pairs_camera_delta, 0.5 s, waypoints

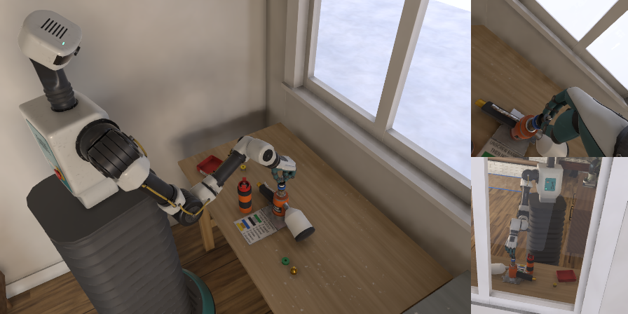R 178 82 1392, 5 75 66, 86 -36 35, 12, tips 15 32 124, 24 60 125, 6 59 125, -10 40 62, -21 39 56. Base. Camera 1213, -5 -75 -66

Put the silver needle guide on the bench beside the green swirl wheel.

position x=-3 y=-29 z=-34 rotation rx=+0.3 ry=+0.1 rz=+0.2 grip=-12 thumb thumb_x=+1 thumb_y=+7 thumb_z=-2 index index_x=-1 index_y=-4 index_z=-1 middle middle_x=-1 middle_y=-4 middle_z=-2 ring ring_x=+0 ring_y=+0 ring_z=-4 little little_x=+0 little_y=+1 little_z=-4 | base forward=+0 left=+0 turn_left=+0.0
